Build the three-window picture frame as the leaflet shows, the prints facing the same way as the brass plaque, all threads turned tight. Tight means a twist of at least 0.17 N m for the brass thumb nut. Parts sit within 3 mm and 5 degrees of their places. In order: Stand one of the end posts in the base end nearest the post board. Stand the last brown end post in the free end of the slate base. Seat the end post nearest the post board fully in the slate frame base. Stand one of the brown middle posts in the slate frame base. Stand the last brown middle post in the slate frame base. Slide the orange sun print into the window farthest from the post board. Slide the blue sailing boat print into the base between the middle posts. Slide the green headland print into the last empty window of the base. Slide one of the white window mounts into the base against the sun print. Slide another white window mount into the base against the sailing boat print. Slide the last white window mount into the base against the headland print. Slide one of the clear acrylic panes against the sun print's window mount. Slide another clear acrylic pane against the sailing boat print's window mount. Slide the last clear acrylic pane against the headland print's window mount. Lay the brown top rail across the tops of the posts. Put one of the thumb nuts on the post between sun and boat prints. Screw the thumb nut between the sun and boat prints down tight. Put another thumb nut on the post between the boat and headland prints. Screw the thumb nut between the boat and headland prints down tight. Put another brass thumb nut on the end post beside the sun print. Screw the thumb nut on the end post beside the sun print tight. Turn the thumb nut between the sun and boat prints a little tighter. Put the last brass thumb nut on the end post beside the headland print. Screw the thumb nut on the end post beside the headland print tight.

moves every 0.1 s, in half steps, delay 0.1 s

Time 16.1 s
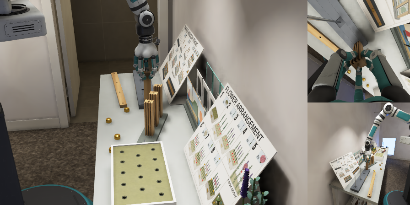C527 R490657631501600501509501400029t500481647i521494650m511521648r486520650l477493650e441506614

R498498498493502505500
R498498498495502505500
R498498498497500504500
hold
hold
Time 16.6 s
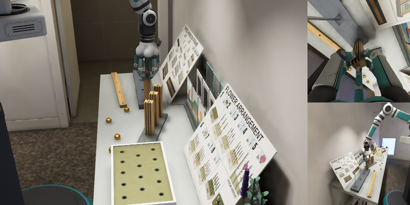C527 R490657631497600496508496400029t500481647i521495650m511521648r486520650l477493650e441508615

R498498498502500498500
R498498498505500495500
R498498498507500493500
R500498500507500495500
R500500500505500495500
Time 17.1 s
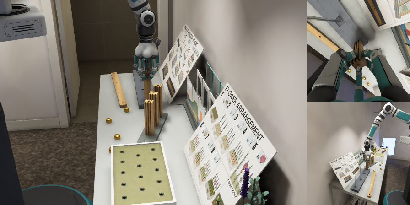C527 R490657631501600500508500400029t500481647i521495650m511521648r486520650l477493650e441506614

R500500500505500497500
R500498498500500500500
R500500498497500504500
R500500500497500504500
R498500498498500502500
